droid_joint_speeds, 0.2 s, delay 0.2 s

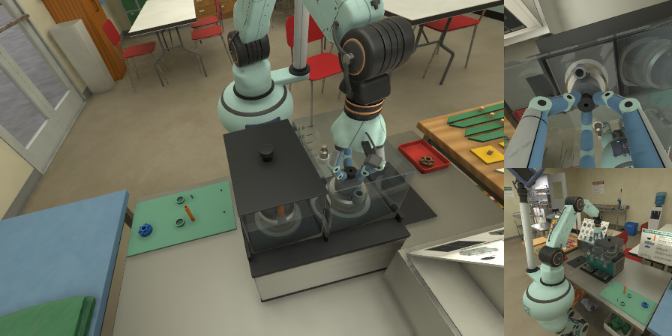R joints -10 28 82 -2 62 145, 540 93 1011, 0 -1 -100, -70 -71 1, 21, tips 0 -20 146, 14 9 146, -18 8 146. Torso joints 269. Base. Camera 868 -133 1418, -71 5 -70, 21 97 -15

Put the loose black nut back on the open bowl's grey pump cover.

[0.00, -0.02, 0.02, 0.00, -0.02, 0.15, 0.96, 0.000, 0.000, 0.000, 0.000, 0.000, 0.000, 0.000, 0.000, 0.000, 0.000, 0.000, 0.000, 0.00]
